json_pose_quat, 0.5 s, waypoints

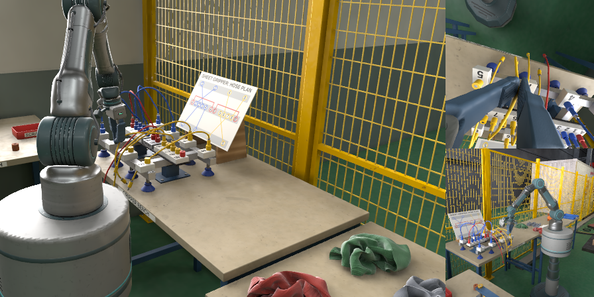R 277 492 1033, 13 4 -99, -16 99 2, 3. Base. Camera -117 -1101 1599, 44 83 -34, 89 -45 4
{"arm": {"position": [0.277, 0.492, 1.033], "rotation": [0.064, -0.082, 0.994, 0.015], "gripper": 0.003}, "base": [0.000, 0.000, 0.000]}

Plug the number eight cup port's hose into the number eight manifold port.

{"arm": {"position": [0.271, 0.490, 0.917], "rotation": [0.050, -0.078, 0.996, 0.013], "gripper": 0.000}}
